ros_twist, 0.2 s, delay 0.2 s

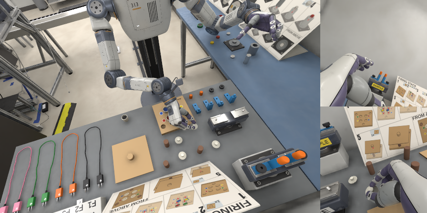R 691 35 63, 40 65 -65, 85 -52 0, 1, tips 15 35 125, 16 59 126, 7 44 69, -10 41 61, -21 40 55. L 523 342 303, 61 -77 -19, -75 -49 -44, 96, tips 15 12 123, 21 -106 124, 4 -106 125, -13 -107 122, -28 -104 102. Base. Camera 939 -105 665, -54 4 -84, 27 95 -13

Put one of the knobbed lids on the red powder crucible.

right_twist: {linear: {x: -0.125, y: -0.138, z: 0.023}, angular: {x: 0.00, y: -0.01, z: -0.10}}
right_gripper: {position: 0.000}
right_thumb: {thumb_x: 0.000, thumb_y: 0.000, thumb_z: 0.000}
right_index: {index_x: 0.000, index_y: 0.000, index_z: 0.000}
right_middle: {middle_x: 0.000, middle_y: 0.000, middle_z: 0.000}
right_ring: {ring_x: 0.000, ring_y: 0.000, ring_z: 0.000}
right_little: {little_x: 0.000, little_y: 0.000, little_z: 0.000}
left_twist: {linear: {x: 0.000, y: 0.000, z: 0.000}, angular: {x: 0.00, y: 0.00, z: 0.00}}
left_gripper: {position: 0.096}
left_thumb: {thumb_x: 0.000, thumb_y: 0.000, thumb_z: 0.000}
left_index: {index_x: 0.000, index_y: 0.000, index_z: 0.000}
left_middle: {middle_x: 0.000, middle_y: 0.000, middle_z: 0.000}
left_ring: {ring_x: 0.000, ring_y: 0.000, ring_z: 0.000}
left_little: {little_x: 0.000, little_y: 0.000, little_z: 0.000}
cmd_vel: {linear: {x: 0.000, y: 0.000}, angular: {z: 0.00}}
